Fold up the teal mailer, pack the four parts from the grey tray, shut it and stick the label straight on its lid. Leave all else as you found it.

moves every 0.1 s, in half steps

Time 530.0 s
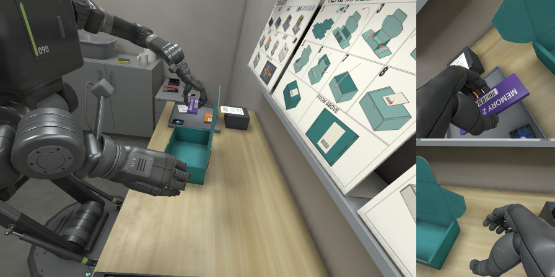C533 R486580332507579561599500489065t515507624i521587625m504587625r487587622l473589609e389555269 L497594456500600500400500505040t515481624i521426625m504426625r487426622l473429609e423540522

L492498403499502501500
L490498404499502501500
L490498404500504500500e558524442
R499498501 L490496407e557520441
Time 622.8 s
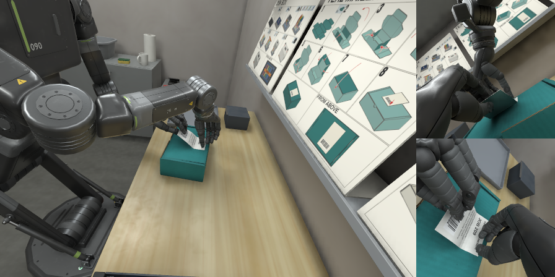C533 R510601394513598484522513597009t515534625i521558625m504560625r488560621l473562609e444551326 L490595400585553492448585509000t515459624i521447625m504447625r487448621l472449609e394598472

hold
R500500500
R500504500i501502500
R499508501
R497512500
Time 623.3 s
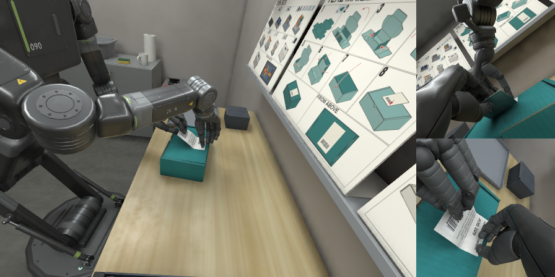C533 R510601394513598484522513597009t515534625i521558625m504560625r488560621l473562609e444551327 L490595400585553492448585509000t515459624i521447625m504447625r487448621l472450609e394598473

Ri500504501
R497510497
hold
Ri500506502
hold
Ri501507502
R497512497i501507503 L501496501499500504500t500496499i500503499m500502499
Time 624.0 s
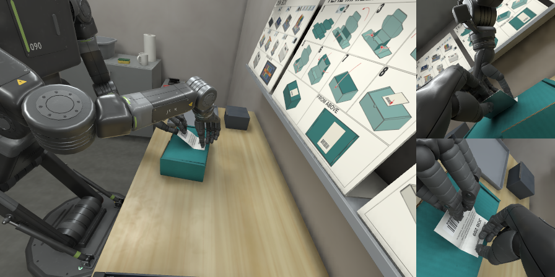C533 R510601394513598485522512597009t515534625i521557624m504560625r488560621l473562609e444551327 L490595400585553492448585509000t515459624i521447625m504448625r487448621l472450609e394598472

R497514497i501508503 L503494500499500510500t500499500i500499500m500500501
L506494500499500516500t500501500m500499500r500499500l500499500
Ri501509503 L506494500498500517500t500502500i500498500m500498500r500498500l500498500
R498516496i501510503 L507496501498500517500t500503500i500498500m500498499r500497500l500497500
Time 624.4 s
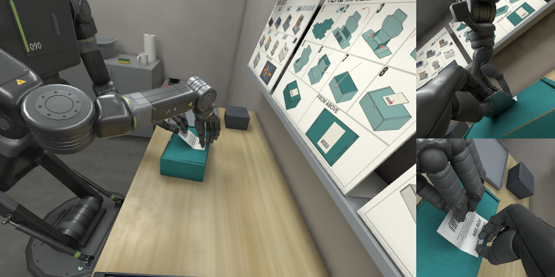C533 R510601394513598485522512597009t515534625i521556625m504560625r488560621l473562609e444551327 L491595400581559492442581508000t515459624i521446625m504446626r487448621l472449609e395598471

L508494500498502517500t500504500i500497500m500497500r500496500l500496500
Ri501511502 L508496500499502521500t500510500i500492500m500492500r500491501l499489500
Ri501512502 L506498500503500527500t500512499i500492500m500491500r500491501l500490500
L503502500503500532500t500511499r500493501
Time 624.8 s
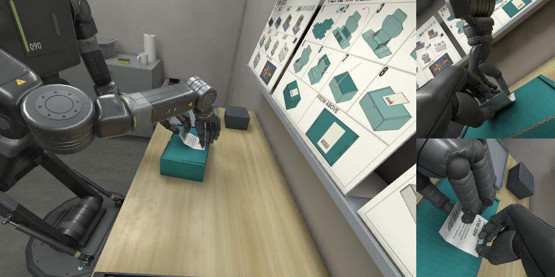C533 R510601394513598485522512597009t515534625i521557624m504560625r488560621l473562609e444551327 L492595400570571491430571508014t516469624i521439625m504439625r487439621l472439609e397598470

Ri501512503 L504502498504500534500t499508499i500497500l501494500e539494490
L504502498504500534500e555488499
Ri501512504 L503500500504500534500t500502500r500499500e565482503
Ri501513504 L499500501506500532500t500499501e561478507
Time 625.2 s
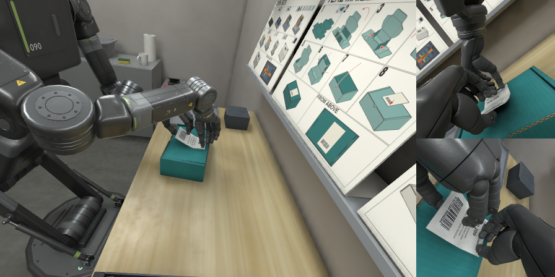C533 R510601394513598485522512597009t515534625i521558625m504560625r488560621l473562609e444551327 L492596399553585493416553510025t515476623i521436625m504436625r487436622l472433609e407596469

R499516499 L494502503506500529500t500496501e548482504
Ri501514503 L490502502504500525500t500495501e537484501
L486502501502500524500e537484504
Ri501515503 L487502502502500524500t500498500e534484504
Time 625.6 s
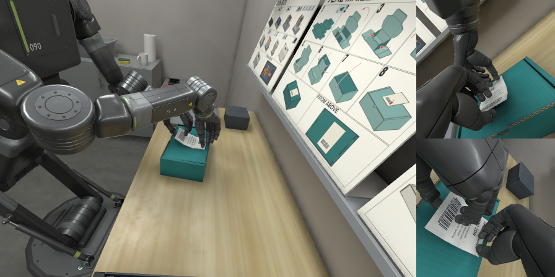C533 R510601394513598485522512597009t515534625i521558625m504560625r488560621l473562609e444551327 L489597400536593496408536511021t515472625i521436625m504436625r487435622l473433609e415592470

L486502503502500524500e525488496
Ri501515503 L492500517501506523500t500505500i500495500m500495500r500495500l500495500
Ri501516503 L498494541497514519500t500505500
L506490565495522514500
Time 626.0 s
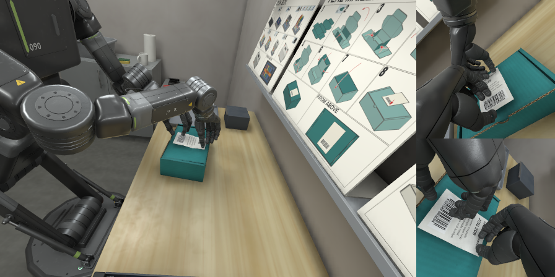C533 R510601394513598485522512597009t515534625i521558625m504560625r488560621l473562609e444551327 L487597403522597495404522516027t515474625i521432625m504432625r487432622l472430609e419590472

L506486573492526512500
Ri501516503 L516492566491524513500
L533502550492520517500
Ri501517504 L548508536492516520500
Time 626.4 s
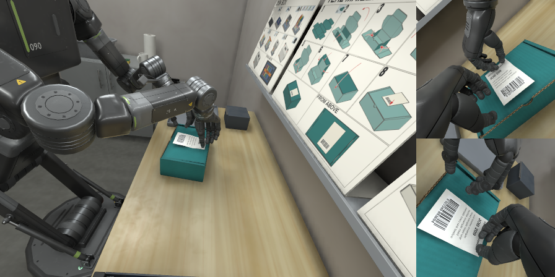C533 R510601394513598485522512597009t515534625i521558624m504560625r488560621l473562609e444551327 L489596415511599487406515530030t515476625i521431625m504431625r487430622l472428609e419586487

L557510530491514522500
L545514525492510520500
Ri501518504 L525516515496506513500
L507520504500502506500
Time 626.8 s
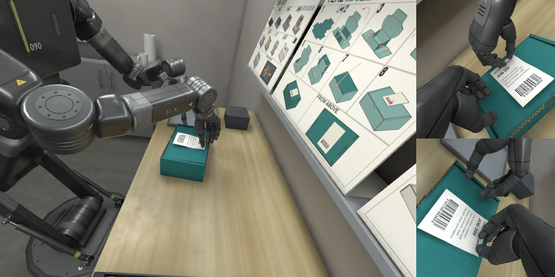C533 R510601394513598485522512597009t515534625i521558625m504560625r488560621l473562609e444551327 L497598420498598482407504536030t515476625i521431625m504431625r487430622l472428609e425581489

R499516499 L501520499502502504500
Ri501519503 L500516497
R499516499i501520503 L500508500
hold
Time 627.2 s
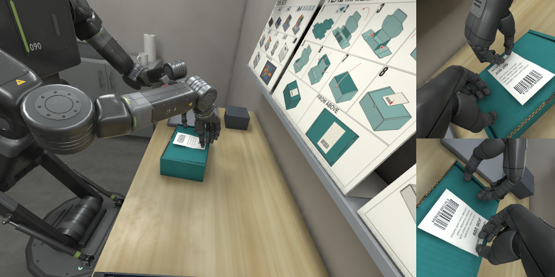C533 R510601394513598485522512597010t515534625i521558625m504560625r488560621l473562609e444551327 L497601420496598483407502538029t515476625i521431625m504431625r487430622l472428609e425581489

hold
L500506500
hold
L500508500m499498501
Ri501520503
L499508501
hold
Lm500497502
hold
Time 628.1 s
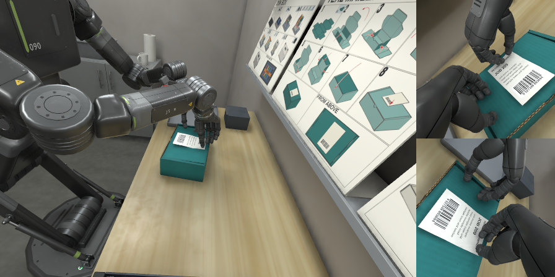C533 R510601394513598485522512597010t515534625i521559626m504560625r488560621l473562609e444551326 L497601420496598483407503538029t515476624i521431625m504432625r487430622l472428609e424582489

hold
R501514501 Lm500496502
R506508503499500501500
R500506503 L499510501
R487508505499500501500
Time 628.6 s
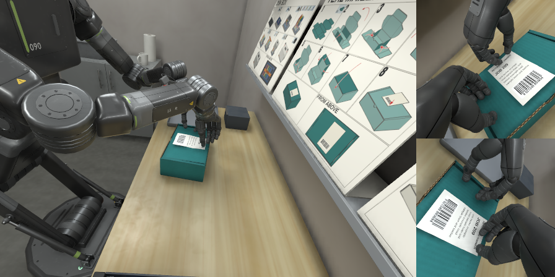C533 R511600394513598485521512597013t515534625i521566627m504560625r488560621l473562609e445551327 L498601420496598483407503538029t515476624i521431625m504432624r487430622l472428609e424582489

R473510505i501513501 Lm499495503
R465510506i502509501
R463510504i502505500
R463510504i502501500 L499508501m499494503
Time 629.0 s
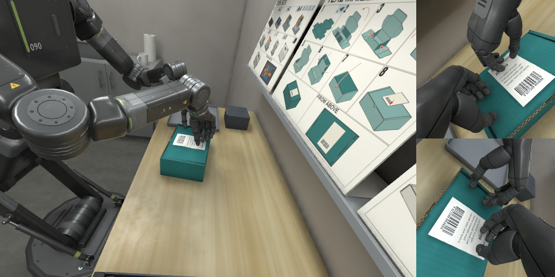C533 R506600395513598485522512597016t515534625i521571627m504560625r488560621l473562609e443552324 L498601419496598483407503538029t515476624i521431625m504433625r487431622l472428609e424582489

R463508504i502499500 Lm500493503
R462508503i501497500
R462508503i501496500 L497508503m500492503
R463508502i501496500
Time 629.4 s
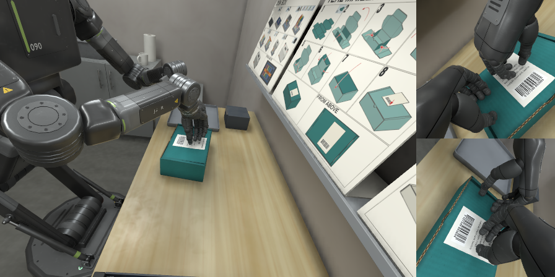C533 R498601396513598485522512597013t515534625i522565627m504560625r488560621l473562609e441554321 L498601420496598483407503538029t515476624i521431625m504432625r487430622l472428609e424582489

R466506501i500496500 Lm499491503
R468506503i500497499
R468506503i500497499
R468506503 Lm499491503
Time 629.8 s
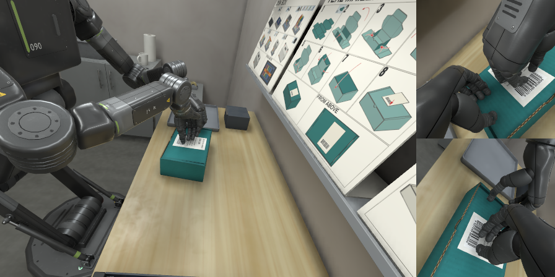C533 R492601396513598484521513597010t515534625i522559625m504560625r488560621l473562609e439555318 L497601420496598483407503538029t515476624i521431625m504432625r487430622l472428609e424582489

R466504504i500499500
R466504504 Lm499490504
R473504503i499501501
hold
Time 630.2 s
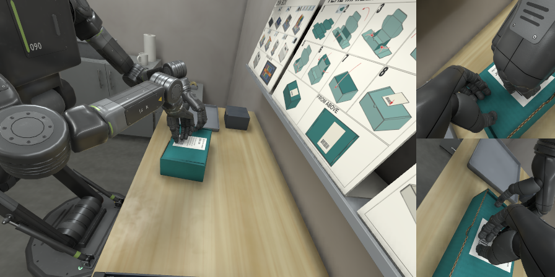C533 R487602397513598484521513597009t515534625i521557625m504560625r488560621l473562609e437556316 L497601420496598483407503538029t515476624i521431625m504432625r487430622l472428609e424581489

R496504499i500503501
Lm499490503
hold
R499500499i500504501 L500504500
R499480499 L500484500m499489503
R498458496t500498500i500506501m500502501r500502500l500502500 L499462504t500502500i500497500m499487503r500497500l500497500
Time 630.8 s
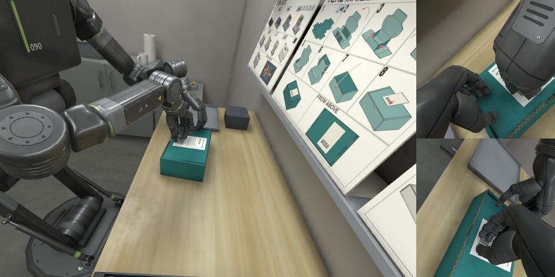C533 R486600397512598484521513597011t515534625i521561626m504560625r488560621l473562609e437556316 L497599420495598483407502538034t515476624i521431625m503423628r487430622l472428609e425581489

R497448470506512500500t500492500i500508500m500507501r500507500l500507500 L497452519501502499500t500508500i500492500m500488500r500492500l500492500
R490454440510524501500t500487499i500511499m500513500r500513500l499513500 L490456537504506496500t500513500i500487500m501494497r500488500l501490500
R485460419513534501500t500483499i500514499m500514499r500512500l499515500 L486460547508508494500t500513500i500488500r500488500l500489500
R485462419513534501500t500482500i500516500m500515500r500515500l500517500 L486462547508508494500t500508500
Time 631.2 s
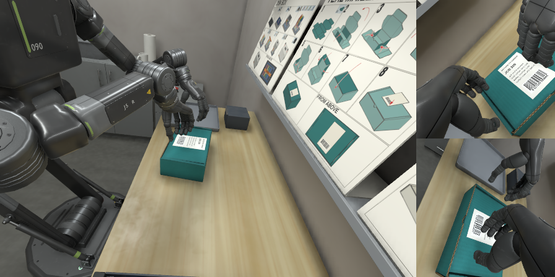C533 R485591386510599489537507593039t515520624i521575625m504574625r488573622l472577609e433554306 L496591427498599487409503541057t515489625i521418625m504415625r487417622l473416609e426578494

R487464420513534501500t500487500i500512500m500513500r500513500 L488462549507508493500l500496500
R489464420513534501500 L489466550505508494500
R488464418514534502500l500502500 L491464551505508494500l500499500
R487466420513532501500 L489466550505508494500
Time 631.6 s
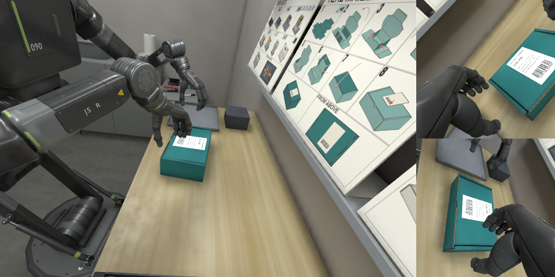C533 R483584370507600496557499582059t515510624i521584625m504584625r488584622l472587609e422552292 L495584437502600490411506546060t515491625i521416625m504415625r487415622l473413609e424574502

R487464420511532502500 L489464550507508493500
R487464420511534502500 L488464549507508493500
R487464420513534501500 L488464549507508493500
R487468426513532501500 L488466546505508494500
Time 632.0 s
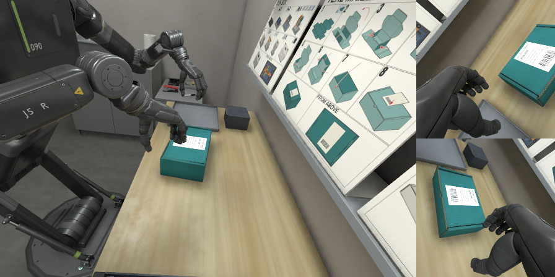C533 R480577354507600503575493566060t515510624i521584625m504585625r488585621l472587609e410547281 L493578447506600495415508551060t515491625i521416625m504415625r487415622l472413609e421569510

R491478451507520501500 L491478530
L496490513503502500500
hold
R501498501500500500500
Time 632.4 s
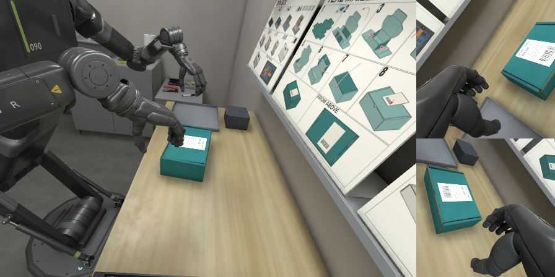C533 R479576350506600505578492561060t515510624i521584625m504585625r488585621l472587609e404545278 L492576450507600496415508553060t515491625i521416625m504415625r487415622l472413609e420567513

Re500492497
hold
hold
hold
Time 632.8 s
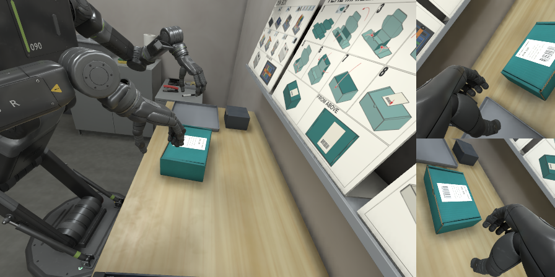C533 R480575350507600505579492561060t515510624i521584625m504585625r488585621l472587609e404544277 L492576450507600496415508553060t515491625i521416625m504415625r487415622l472413609e420567513

hold
L499498501
hold
hold
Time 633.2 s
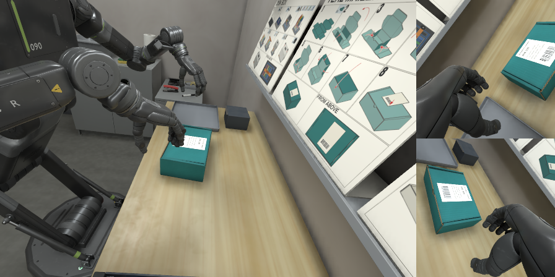C533 R480575350507600505579492561060t515510624i521584625m504585625r488585621l472587609e404544277 L492576450507600496415508553060t515491625i521416625m504415625r487415622l472413609e420566513

hold
hold
hold
hold
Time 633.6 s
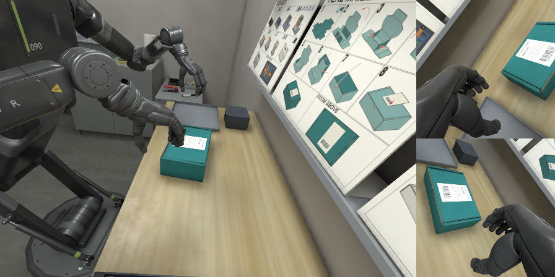C533 R480575350507600505579492561060t515510624i521584625m504585625r488585621l472587609e404544278 L492576450507600496415508553060t515491625i521416625m504415625r487415622l472413609e420566513

done
